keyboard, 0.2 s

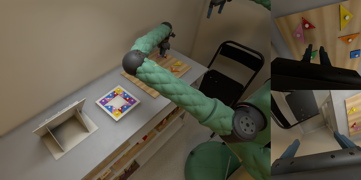R 551 606 1247, 0 100 0, -81 0 -58, 110. L 193 838 1092, -1 100 -1, 35 0 -94, 24. Camera 912, 0 75 66, 100 1 0

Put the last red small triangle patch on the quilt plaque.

L> d15 f1 w24 e1
